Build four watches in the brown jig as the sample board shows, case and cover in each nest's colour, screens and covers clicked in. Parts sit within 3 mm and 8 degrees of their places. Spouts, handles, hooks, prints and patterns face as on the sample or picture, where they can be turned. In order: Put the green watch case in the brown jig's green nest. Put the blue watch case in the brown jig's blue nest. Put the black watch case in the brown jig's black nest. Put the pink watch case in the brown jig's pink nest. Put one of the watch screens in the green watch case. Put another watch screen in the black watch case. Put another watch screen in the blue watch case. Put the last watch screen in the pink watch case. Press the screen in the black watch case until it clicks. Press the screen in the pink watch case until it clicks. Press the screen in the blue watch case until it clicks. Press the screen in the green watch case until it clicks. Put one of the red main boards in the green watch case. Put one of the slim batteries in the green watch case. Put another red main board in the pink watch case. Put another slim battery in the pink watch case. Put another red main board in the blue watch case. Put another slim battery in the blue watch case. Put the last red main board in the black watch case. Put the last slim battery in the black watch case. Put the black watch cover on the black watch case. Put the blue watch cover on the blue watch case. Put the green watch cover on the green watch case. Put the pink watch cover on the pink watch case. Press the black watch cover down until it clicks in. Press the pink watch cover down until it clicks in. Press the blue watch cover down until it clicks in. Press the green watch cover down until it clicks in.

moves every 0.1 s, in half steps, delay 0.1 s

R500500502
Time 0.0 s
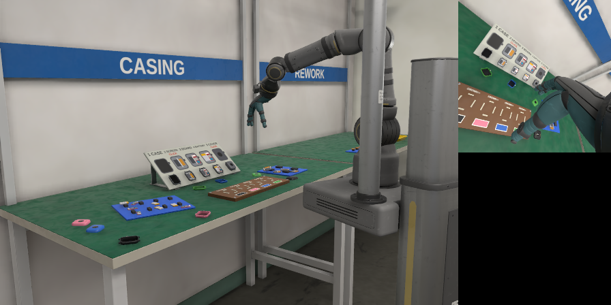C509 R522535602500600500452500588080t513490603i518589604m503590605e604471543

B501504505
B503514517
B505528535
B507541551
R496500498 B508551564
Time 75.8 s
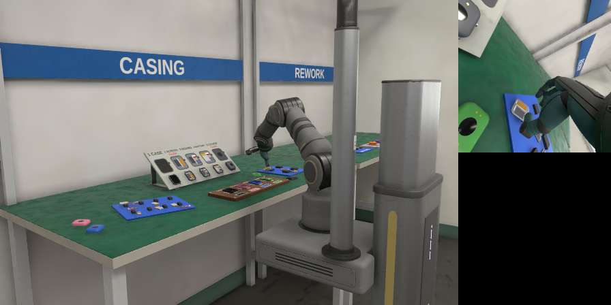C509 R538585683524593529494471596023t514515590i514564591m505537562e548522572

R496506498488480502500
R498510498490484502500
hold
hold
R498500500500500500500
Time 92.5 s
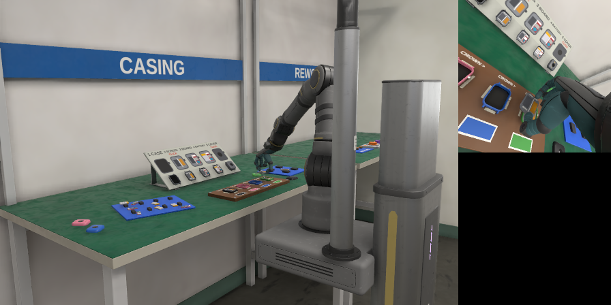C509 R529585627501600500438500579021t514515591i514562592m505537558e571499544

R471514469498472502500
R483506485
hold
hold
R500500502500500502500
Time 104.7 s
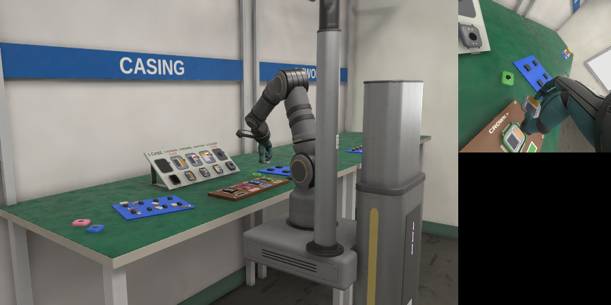C509 R530578638500600501554500584017t514518591i514558592m505537558e545499546

R417528365498516500500
R419536369498514500500
R429538385498514500500
R440538402498510500500
R455532430498508500500
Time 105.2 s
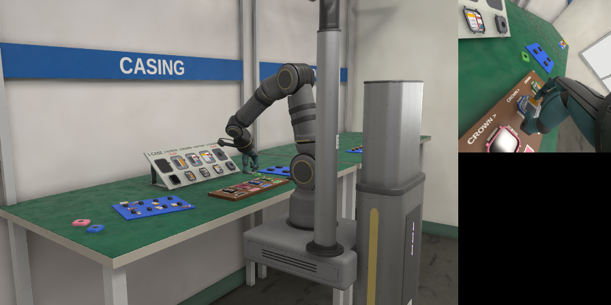C509 R514584611500600501562500579017t514518591i514558592m505537558e545497538

R470524453
R485514475500504500500
R494506490
hold
R498500502498500500500
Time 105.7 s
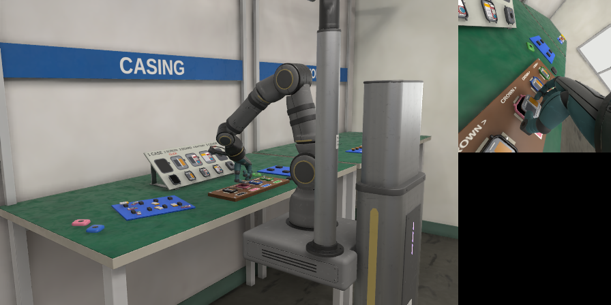C509 R509588603500600501564500577017t514518591i514558592m505537558e544497538

hold
hold
hold
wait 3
R502506500500510500500
R502512502498518500500
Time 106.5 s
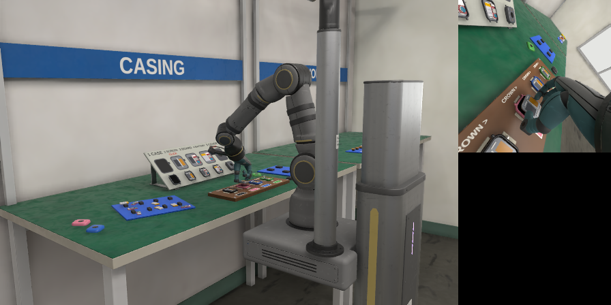C509 R509588603500600500564500577017t514518591i514558592m505537558e543498538

R502516502498520500500
R502514502498516500500
R502510502
hold
R500504500
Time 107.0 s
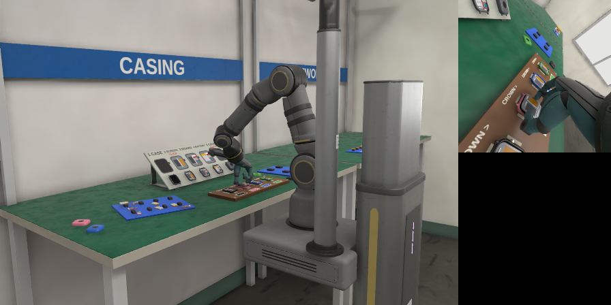C509 R510591603500600499572501569017t514518591i514558592m505537558e540499541

hold
hold
hold
R500500502
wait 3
R500498502t499501499i500498499
Ri500499500
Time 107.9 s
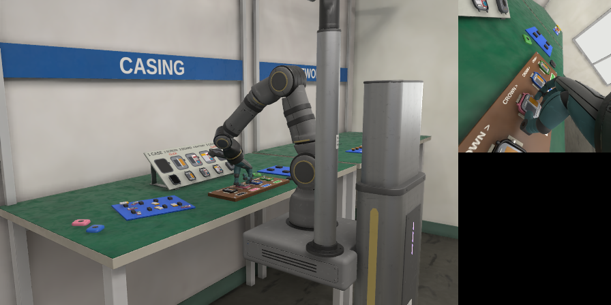C509 R510591603500600499572501569017t514518591i514558592m505537558e540499541

Rt500499500i500501500
R500500502t500498500i500501500
Rt500497501i500502500
Rt499495500i499506500m500500502
Rt499497500m500500503
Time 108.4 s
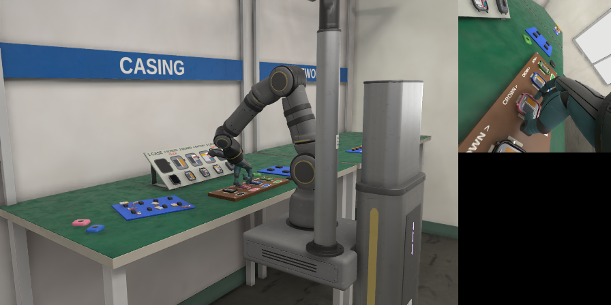C509 R510591604500600499572501569019t514517591i514560592m505537558e540499541

Rm500500504
hold
hold
Rm500500501
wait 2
R500488500
R500474500
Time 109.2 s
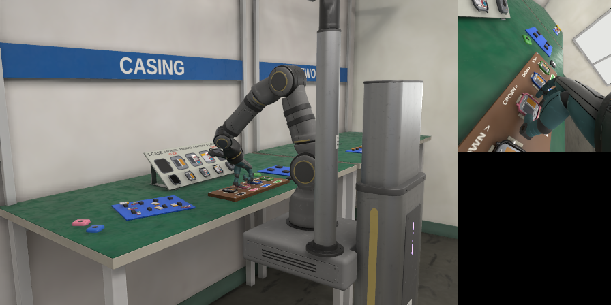C509 R510591604500600499572501569024t513514591i513565592m505536562e540499541

R500456500
R500446500
R500456502
hold
hold
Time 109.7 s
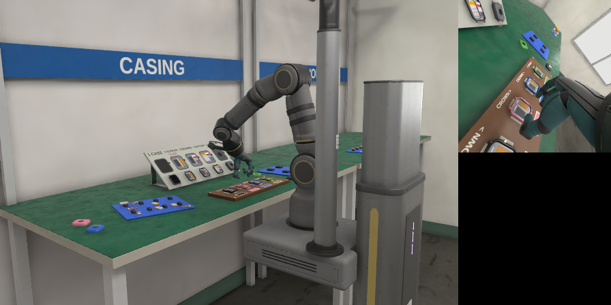C509 R510583603500600499572501569024t513514591i513565592m505536562e544497538

hold
hold
Rt504502501i500503501m500500501
Rt520512503i500515505m499499512
Rt538528498i503535503m498524538
Rt541545486i504547492m498568538
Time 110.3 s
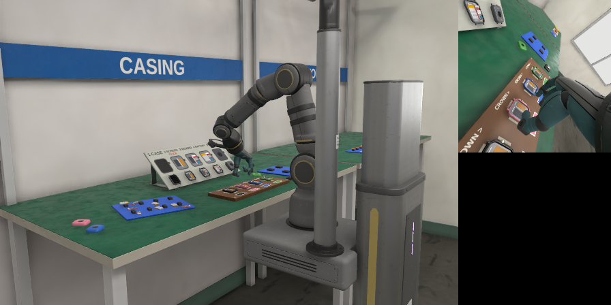C509 R510582604500600499572501569023t524519593i513573595m505535569e544497538

Rt525555474i506540485m499587515
Rt501551471i508523486m500570491
Rt492533478m501533484
Rt492514490i503499501m500507494
Rt496496504i495481516m500482510
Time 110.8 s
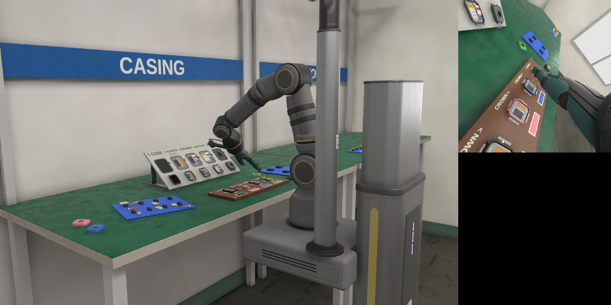C509 R510582604500600499572501569025t554583563i522620582m504623592e544497538

Rt493482512i492454525m499443512
Rt483470512i493432520m501420485
Rt473463503i497440509m502433462
Rt475469495i500464500m503466459
Rt482479495
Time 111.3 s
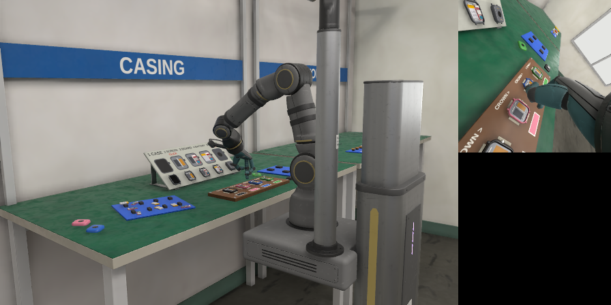C509 R510582604500600499572501569000t532554574i514552607m505540577e544497538

Rt490489496i500495499
Rm500500498
R498500498502500500500i500497499
R494500494504500498500t499499499i500496499
R485502483510500496500t499499499
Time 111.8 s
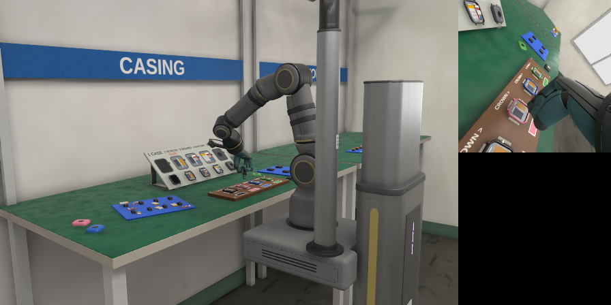C509 R509582603500600500572500569000t518538568i514542605m505537563e544497538

R475502471516500489500
R462506455525498485500
R452508444531498479500
R448510440535498477500
R452512442533498479500
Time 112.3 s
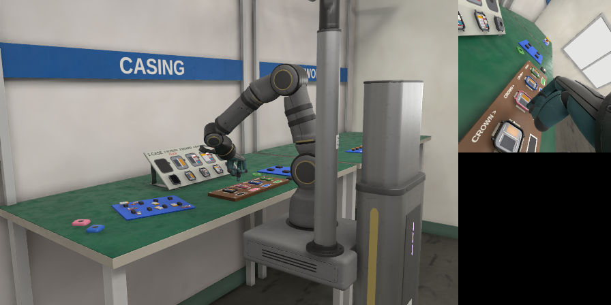C509 R503583595510598517571481568000t518537568i514540605m505537563e539499537

R460512454527498483500
R473512467518500487500
R483514481510500492500
R492518492
R498520498
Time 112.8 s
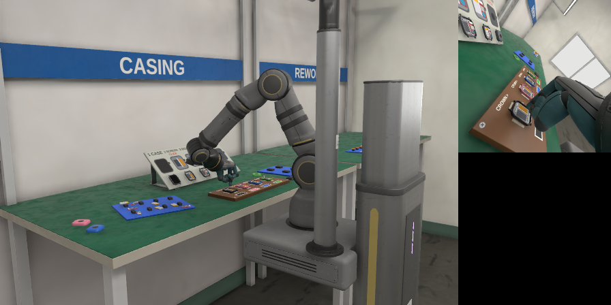C509 R497586588519594530568466565000t518537568i514540605m505537563e530502537

R500522500
R500522500
R500524502
R500524502
R502528502
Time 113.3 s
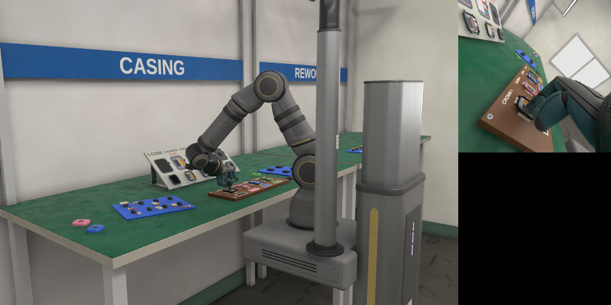C509 R497589588519593530568465565000t518537568i514540605m505537563e528503538

R502530502
R502530504498500500500i500499500
R500500504500500500500
hold
Ri500499500
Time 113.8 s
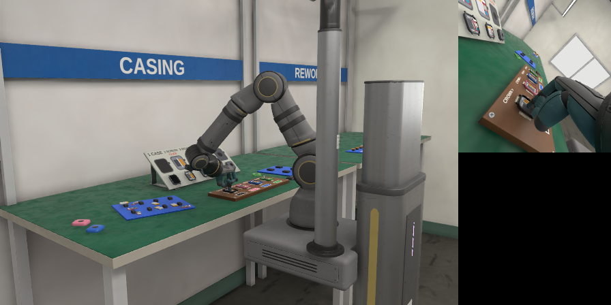C509 R497589588519593531568465565000t518537568i514541605m505537563e528503538

R500502502498500500500i500499500
hold
R500500502
R502496504496500500500
R504488506i500498499
R508474510
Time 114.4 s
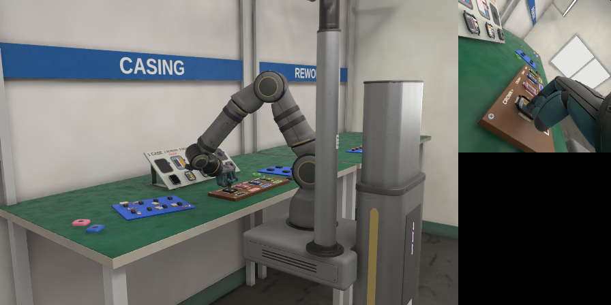C509 R497589588519594530568466565000t518537568i515539604m505537563e529502538

R519468523i500501500
R538470543i500501500
R553482562
R563496570
R557512564
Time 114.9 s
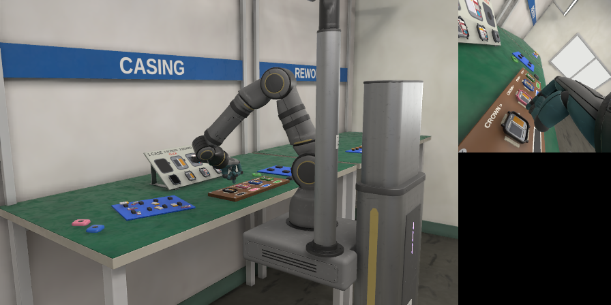C509 R503584595519594529568466565000t518537568i515537604m505537563e534500538

R540524546
R521528527500500500500
R510528512
R504524504
R502524502
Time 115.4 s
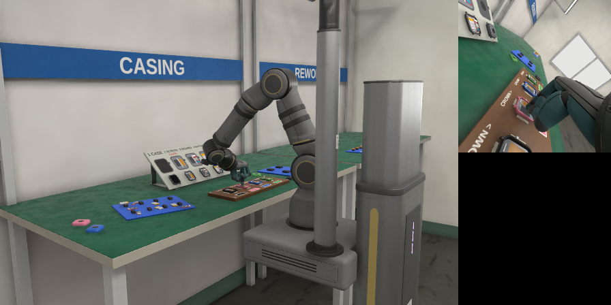C509 R509589603519594529568466565000t518537568i515537603m505537563e534501540

R500524500
R500530502
R500534502i499502501
Ri499503501
R500502504498500500500i499503501
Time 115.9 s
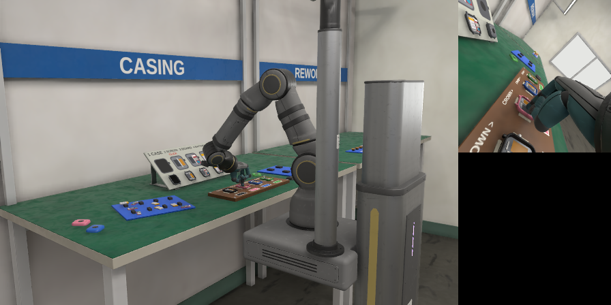C509 R509589603518593531568465565000t518536568i515539604m505537563e533501541

Ri499503501
Ri499503501
R500502504500500500500
hold
R500502502
R502500500
R504496500
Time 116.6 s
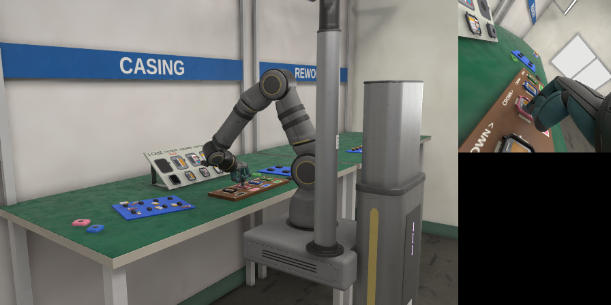C509 R509589603519593530568465565000t518537568i515540604m505537563e533501540

R506482504i499504501
R512470512
R527468531i500499500
R544476552
R557490568
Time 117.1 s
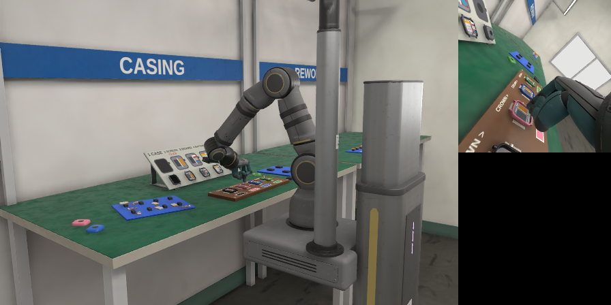C509 R511585605518594530568466565000t518537568i514541605m505537563e537499539

R559504570
R546518554
R529528535
R515530517500500500500
R506526508
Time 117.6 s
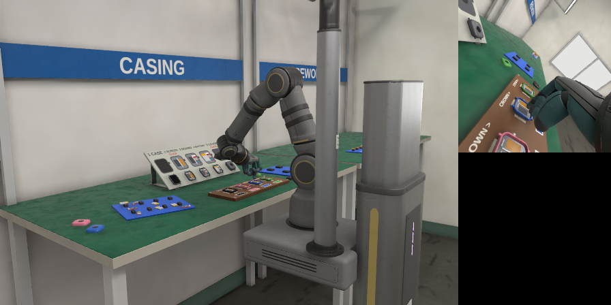C509 R521587617519594530568466565000t518537568i514541605m505537563e537500543

R502524502
R500524500
R500530500
R500534502i500499500
hold
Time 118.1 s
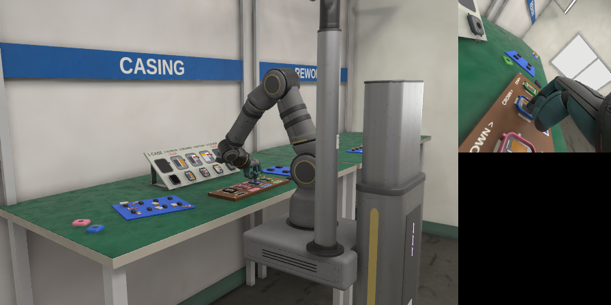C509 R521589617519593531568465564000t518537568i514541605m505537563e536501544

R502532504
R500502506500500500500
Ri500499500
hold
R498502502498500500500i500499500
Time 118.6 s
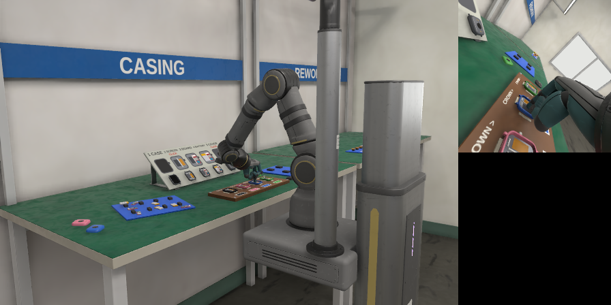C509 R521589617519593532568464564000t518537568i514540605m505537563e536501543

hold
R498502502
R500498502496500500500
R502490504
R506476508496500502500
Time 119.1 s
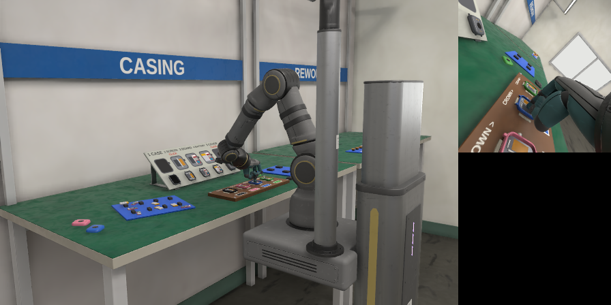C509 R521589617519593531568465565000t518537568i514540605m505537563e536501543

R517468519
R536470541i500501500
R550482558
R559496570
R555510566
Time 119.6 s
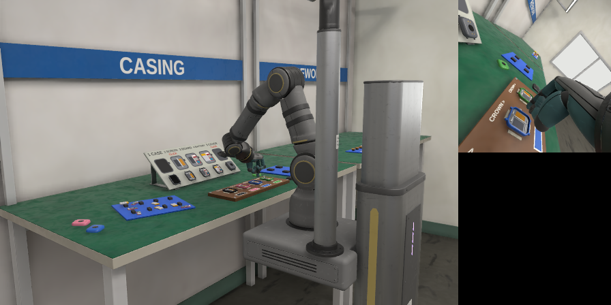C509 R525584622518594529568467565000t518537568i515540604m505537563e539499543

R540522548
R525528529
R510528512
R504526504
R500524500
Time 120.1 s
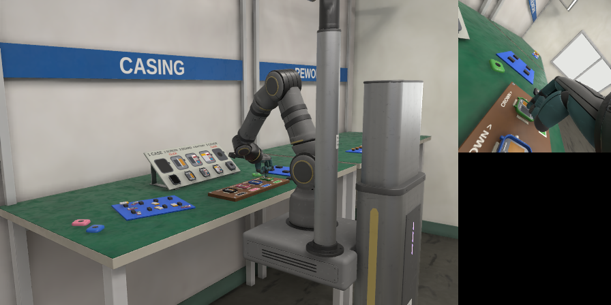C509 R533588631518594529568467565000t518537568i515540604m505537563e538501548

R500526500i499503501
R500532500
R500536502
R502534502
hold
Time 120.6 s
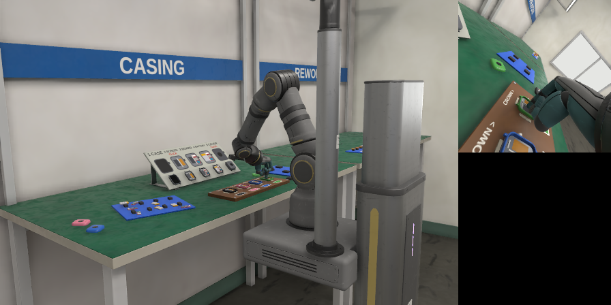C509 R532589631518593531568465565000t518537568i514542605m505537563e536502548

R500502506500500500500
hold
Ri500500501
hold
Ri500499499
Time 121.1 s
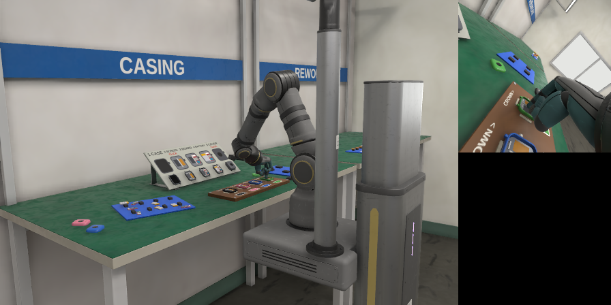C509 R532589632518593531568465564000t518537568i514542605m505537563e537502548

R500502502498500500500i501497499
R502500500496500500500
R504494498
R502478498496500500500
R502460498
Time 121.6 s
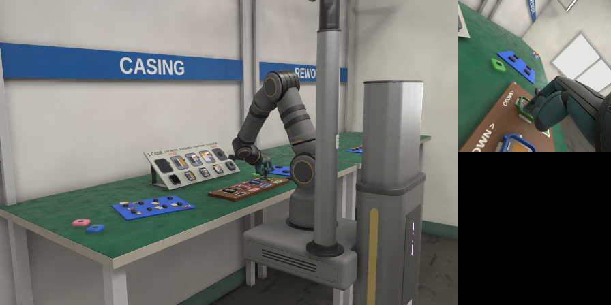C509 R533589632518594530568466565000t518537568i515538604m505537563e537502548

R500452500i500501500
R500458500
R500474500
Ri499504501
Ri499503501
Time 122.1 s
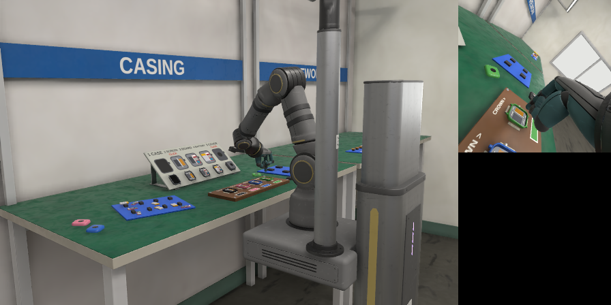C509 R533581631518594529568467565000t518537568i515537604m505537563e541499544

hold
Ri500501501
hold
Rt500501502i499504501
Rt499498517i498517504
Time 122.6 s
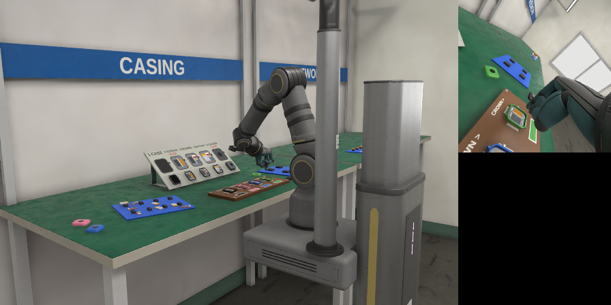C509 R533581631518594529568466565000t518537568i515540604m505537563e541499544

Rt497482533i497534503
Rt496462534i499543499
Rt496458521i500535496
Rt498466506
hold
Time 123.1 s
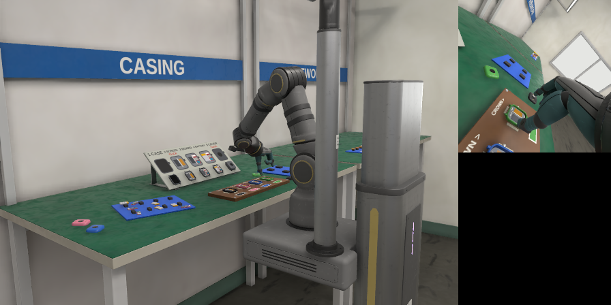C509 R533581631518594529568466565051t513498605i513586605m505537563e541499544

Rt500492499
Rt500499500i500499500
R494498498t500508499i500493501
R488498492498496500500t500512496i500489497
R469494479496490498500t500512491i500486490
R451492464492482498500t500511488i500487487
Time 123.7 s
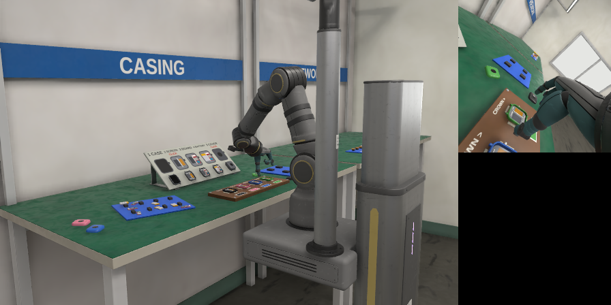C509 R531581630518594529567467567042t513502601i513576602m505537563e541499544

R424490445490476496500t500511490i500490490
R401490430486468495500t500506497i500498499
R385488419484462495500t499502499i500500501m500500498
R376490413482458495500t499498499i500500499m500500499
R374492409482458497500t500502498i500498497
